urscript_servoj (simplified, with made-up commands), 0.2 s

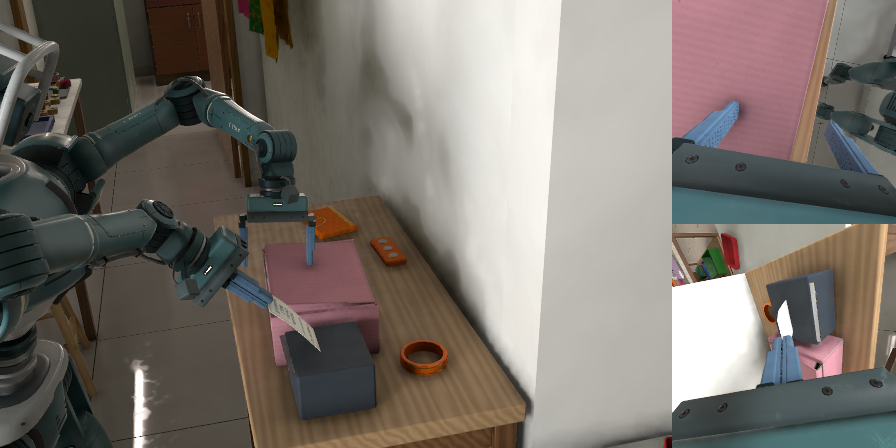R joints 134 43 -124 132 -116 58 -3, 465 -130 195, 71 14 -69, -68 -13 -72, 0. L joints 111 39 -109 97 -62 73 148, 468 127 129, -6 -26 -96, -99 -11 9, 109. Torso joints 493. Base. Camera 596 -1178 801, -1 91 -42, 100 -1 -5
right: servoj([2.3421, 0.7576, -2.1594, 2.3057, -2.0294, 1.0052, -0.0499])
right: rq_move(255)
left: servoj([1.9390, 0.6848, -1.9054, 1.6872, -1.0893, 1.2724, 2.5889])
left: rq_move(1)
set_torso([0.493])
set_base([0.000, 0.000, 0.0000])

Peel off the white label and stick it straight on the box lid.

right: servoj([2.3411, 0.7572, -2.1599, 2.3040, -2.0295, 1.0041, -0.0509])
right: rq_move(254)
left: servoj([1.9253, 0.6798, -1.9095, 1.6791, -1.0952, 1.2619, 2.5833])
left: rq_move(0)
set_base([0.000, 0.000, -0.0001])
